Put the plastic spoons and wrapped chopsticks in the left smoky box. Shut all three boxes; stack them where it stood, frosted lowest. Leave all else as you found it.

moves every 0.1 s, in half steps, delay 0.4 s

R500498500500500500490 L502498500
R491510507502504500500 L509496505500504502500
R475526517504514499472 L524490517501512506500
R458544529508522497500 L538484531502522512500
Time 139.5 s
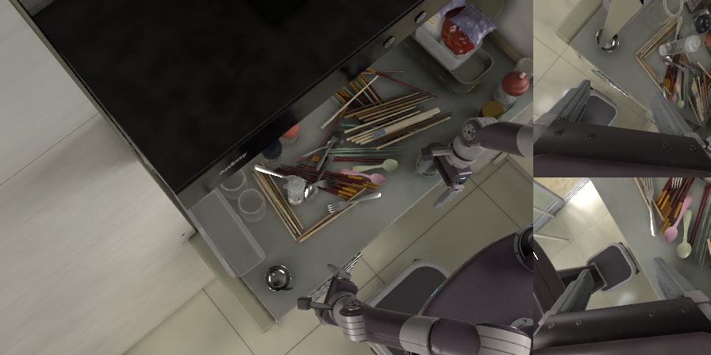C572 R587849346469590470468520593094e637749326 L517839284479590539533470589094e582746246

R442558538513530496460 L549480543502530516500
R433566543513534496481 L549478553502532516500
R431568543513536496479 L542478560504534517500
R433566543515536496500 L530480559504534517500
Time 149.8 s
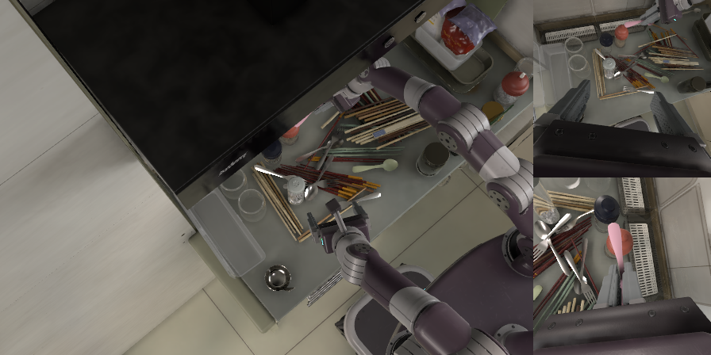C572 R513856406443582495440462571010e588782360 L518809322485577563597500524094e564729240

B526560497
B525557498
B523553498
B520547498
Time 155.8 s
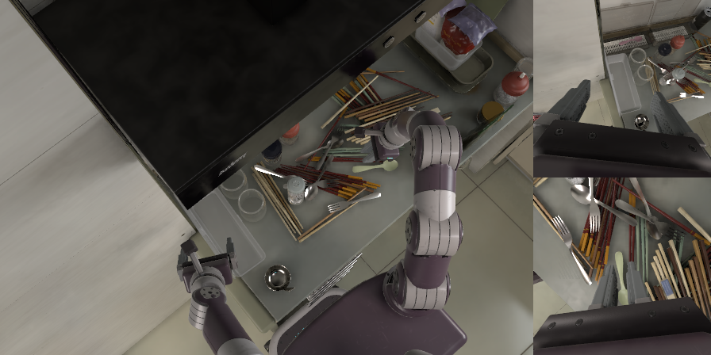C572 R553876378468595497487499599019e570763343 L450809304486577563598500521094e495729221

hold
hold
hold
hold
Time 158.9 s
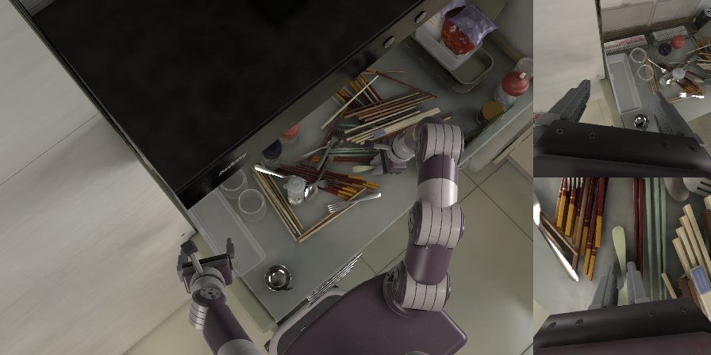C572 R561895376469595497491500600019e575776349 L451809303486577563598500522094e495729221

hold
R500496498500500500481
hold
hold
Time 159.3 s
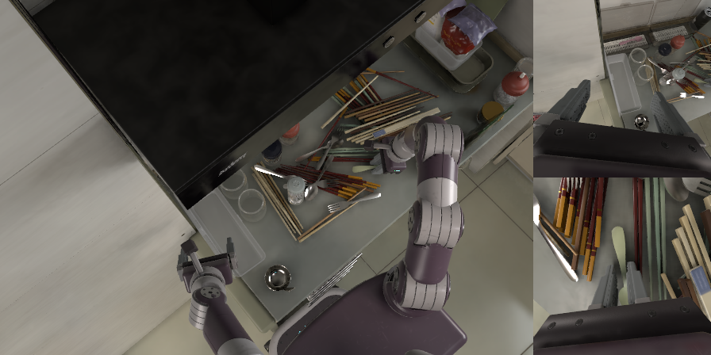C572 R561895376469595497491500600019e575776349 L451809304486577563598500522094e495729221

R498498498
hold
hold
hold
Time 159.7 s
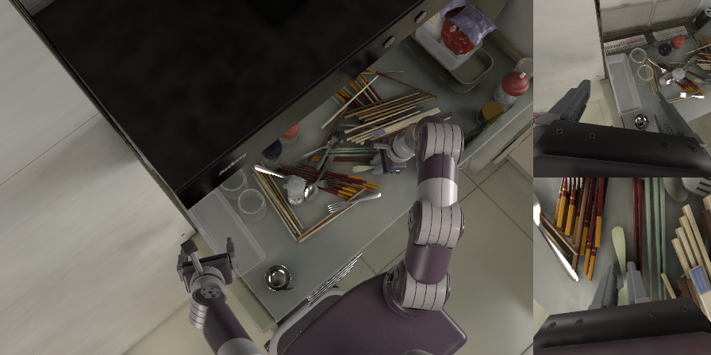C572 R561895376469595497491500600018e575776349 L451809304486577563598500522094e495729221

hold
R498484498
R496468497
R484448500502498500500
R470434500504494501500
R456422500504490501500
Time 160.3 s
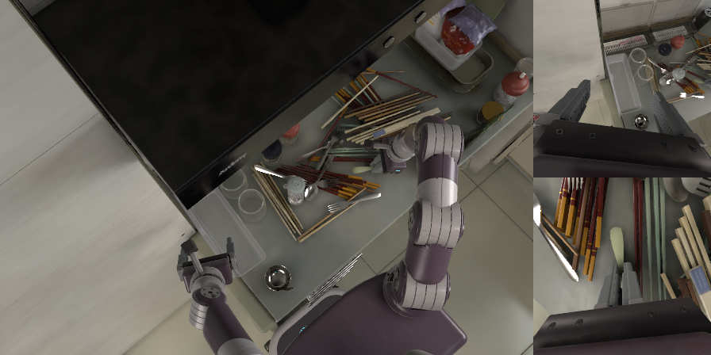C572 R560895376469595497491500600009e575776349 L451809304486577563598500522094e495729221

R445414501506486503500
R439414502507484505500
R433420501505486505500
R421434503505486505500
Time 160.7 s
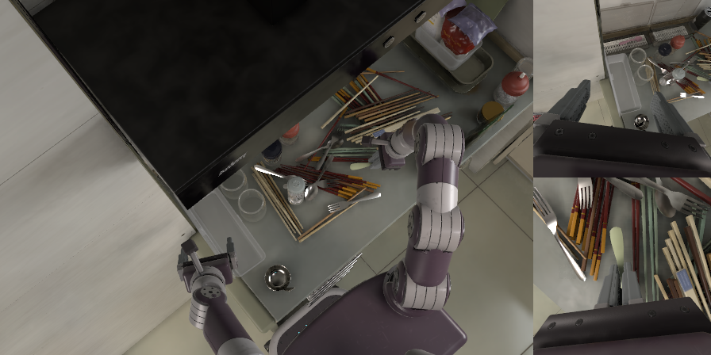C572 R557885376469595498489498599009e573768345 L451809304486577563598500522094e495729221

R409450504507484505500
R402468505507484505500
R398484504507484505500
R394492506509484505500
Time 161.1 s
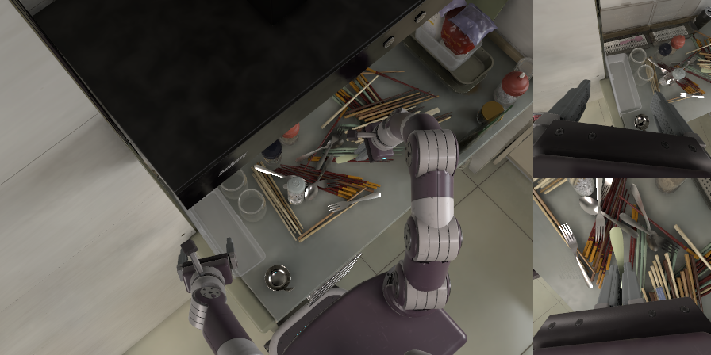C572 R544867377468595500479493598009e565755337 L450809304486577563598500522094e495729221

R394496506509486505500
R394498506507486505500
R394498506507486505500
R394496506509486505500
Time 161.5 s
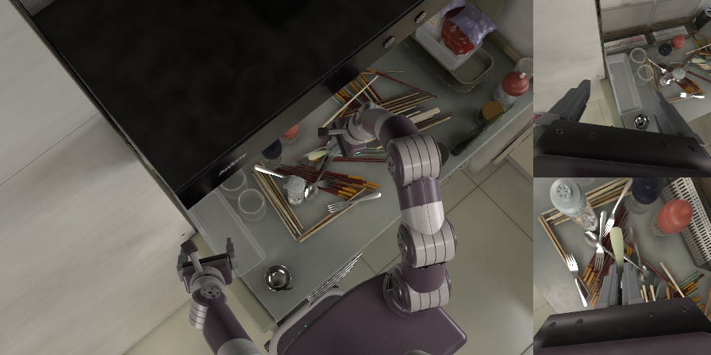C572 R524860378466594501468487594009e555752333 L450809304486577563598500522094e495729221

R396498504509484505500
R396498504509484505500
R395498504507486505500
R394496506507486505500
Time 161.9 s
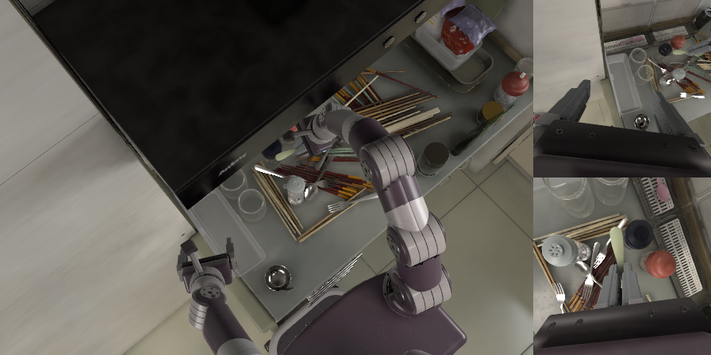C572 R501859379463593502458481589009e543756334 L450809304486577563598500522094e495729221

R396498506509486505500
R396506504509484507500
R396516504509484507500
R406534505507490505500
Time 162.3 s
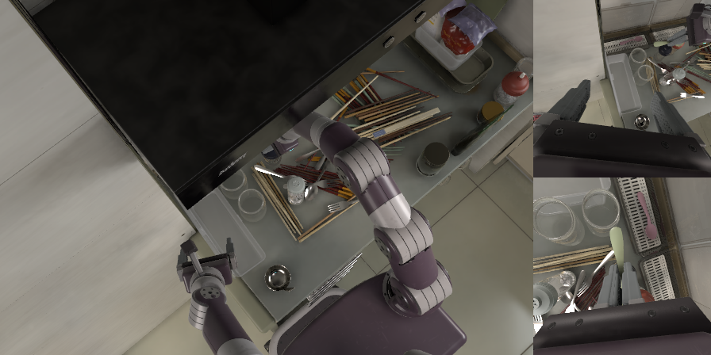C572 R478859380461592503449475582009e532762334 L450809304486577563598500522094e495729221

R417552505
R435566505
R453574506
R469574506
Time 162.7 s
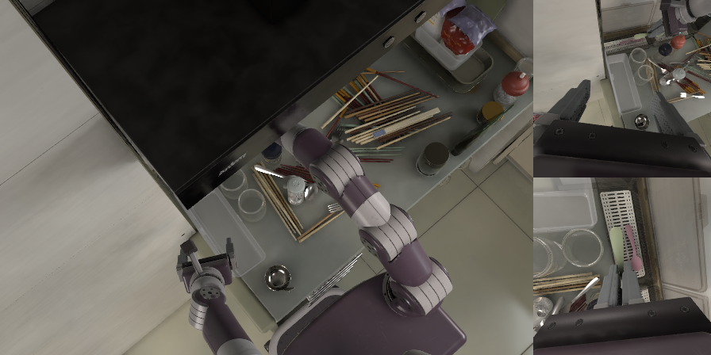C572 R456861382458591504441469574009e520773335 L450809304486577563598500522094e495729221

R481570505
R487558504
R491544505502500502512
R495522503
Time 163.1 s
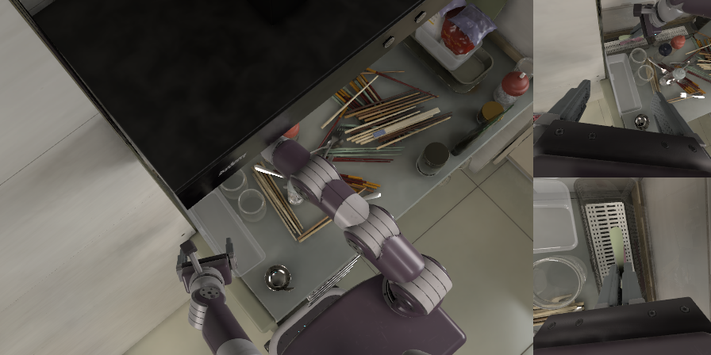C572 R441875383457590504440468573009e511794336 L450809304486577563598500522094e495729221

hold
R502500498500500500500
hold
hold
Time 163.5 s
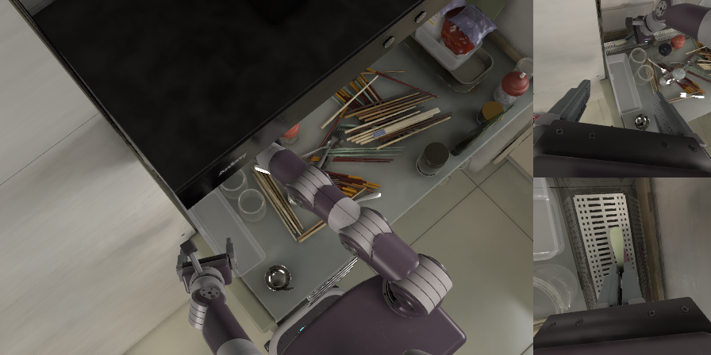C572 R437887384457590505440467573019e510811337 L450809304486577563598500522094e495729221

hold
hold
hold
R505496497
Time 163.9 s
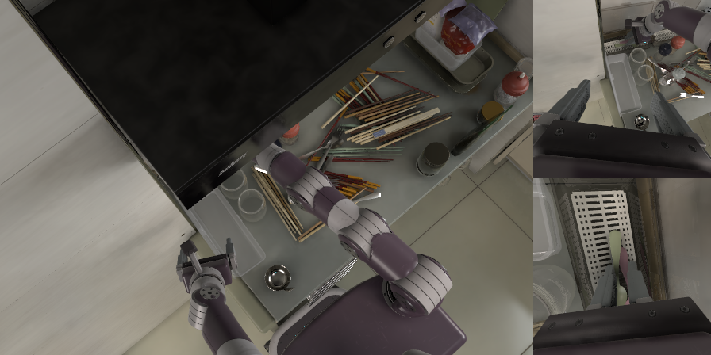C572 R437888384457590505440467573021e510813337 L450809303486577563598500522094e495729221

hold
R504498499
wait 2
R510472499
R520444501500502498500
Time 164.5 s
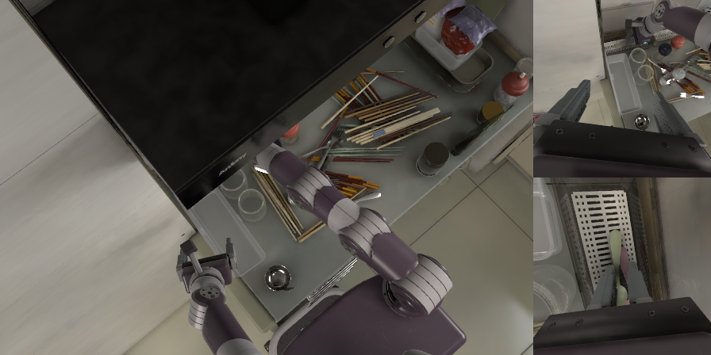C572 R438888384457590505440467573021e510812337 L450809304486577563598500522094e495729221

R530418502501502496500
R538404503499502496500
R548400507499504494500
R559406508499504492500
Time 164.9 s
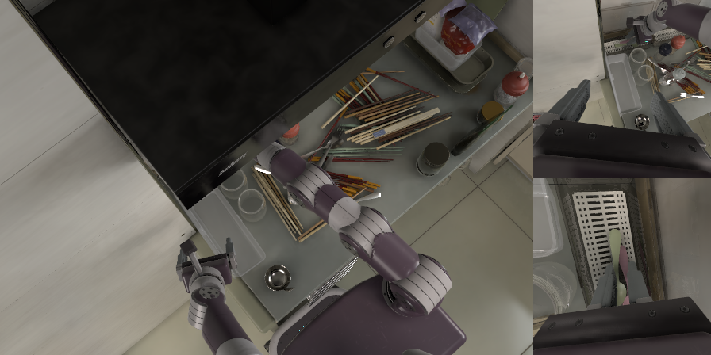C572 R439885385457590505440467573021e510808337 L450809304486577563598500521094e495729221

R577424511497504490500
R595448515498508488500
R607472517498508486500
R613490518498508486500
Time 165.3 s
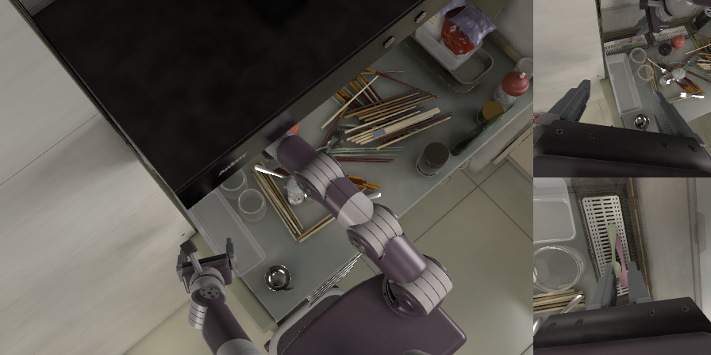C572 R447865386460591506441469574021e514787337 L450809304486577563598500521094e495729221

R615498518498508486500
R615500518498508486503
R617500518498508484500
R615500518498510484500
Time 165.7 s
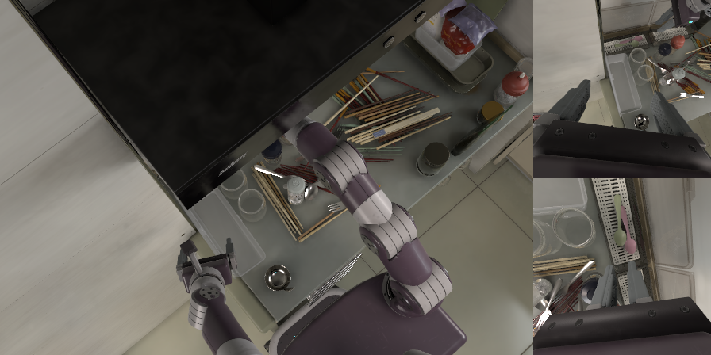C572 R468856390468594507443474578021e523771336 L450809304487577563598500521094e495729221

R615500518498510486500
R615500518498508486500
R615500518498508486500
R615498518498508486500
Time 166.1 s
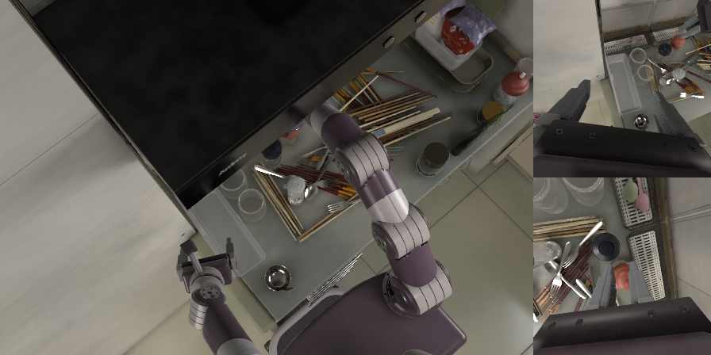C572 R492856394478597508445481581024e534764338 L450809304486577563598500521094e495729221

R615498518498508484500
R615500518498510484500
R615500518498510486500
R615498516500508486500
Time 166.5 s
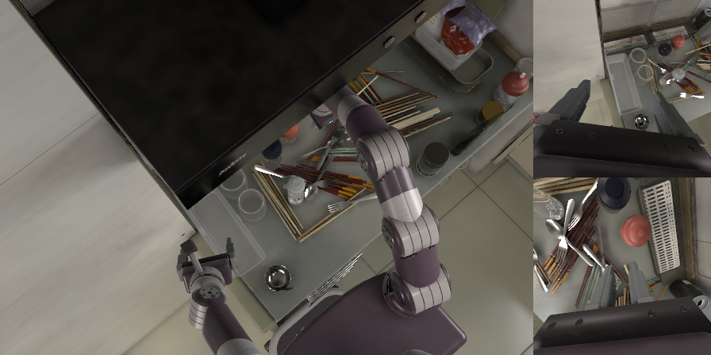C572 R516856398487599508449487585024e544760340 L450809304486577563598500521094e495729221

R617500516500508486500
R615506518498510486500
R609520517498508486500
R603538516500506486500
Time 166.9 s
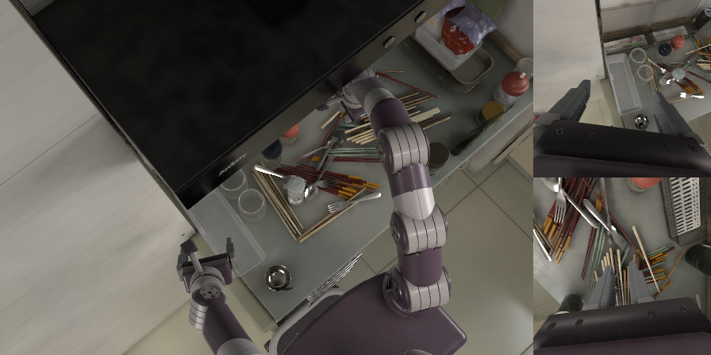C572 R541856403497600507454493588024e553759342 L450809304486577563598500521094e495729221

R591556513501506490500
R579572511501504494500
R571582510501502494500
R565584509
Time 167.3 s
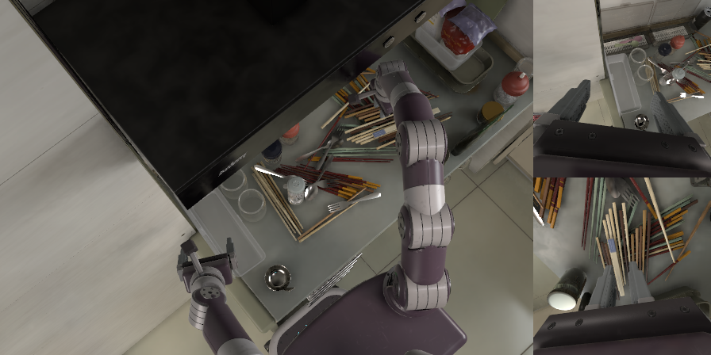C572 R565859407507600506458498591024e563762345 L450809304486577563598500521094e495729221

R553572507501502496500
R540554503
R522528501
R508508499
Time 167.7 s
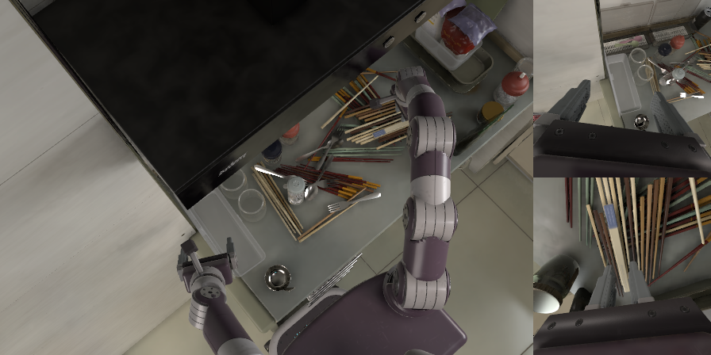C572 R581876409511599505460500592024e571773352 L451809304486577563598500521094e495729221

hold
hold
hold
hold
